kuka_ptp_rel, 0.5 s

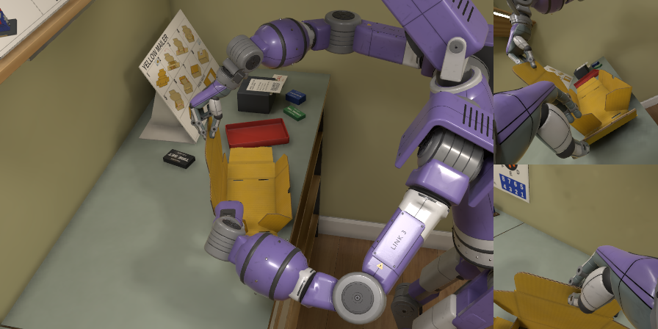R joints 114 19 -86 74 75 -61 53, 622 38 1072, -12 25 -96, 98 20 -7, 0, tips 14 38 124, 25 49 125, 4 51 125, -10 43 55. L joints 45 47 -19 90 102 -67 -64, 495 201 925, 13 -36 -92, -31 87 -39, 40, tips 15 -18 125, 24 -73 126, 6 -73 125, -10 -40 66. Torso joints 463. Base. Camera 95 1154 1921, 28 -74 -61, -94 -33 -4

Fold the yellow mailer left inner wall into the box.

R: PTP_REL {A1 -0.09, A2 0.15, A3 -0.01, A4 0.24, A5 -0.14, A6 0.07, A7 0.13}
R: SET_thumb({thumb_x -1.3, thumb_y 0.4, thumb_z -0.3})
R: SET_middle({middle_x -0.4, middle_y -1.5, middle_z 0.0})
L: PTP_REL {A1 9.92, A2 -3.48, A3 -10.49, A4 10.19, A5 -15.89, A6 -1.02, A7 22.28}
L: GRIP(34.6)
L: SET_thumb({thumb_x -0.4, thumb_y -1.4, thumb_z -0.5})
SET_base({forward 0.1, left -0.3, turn_left -0.01})
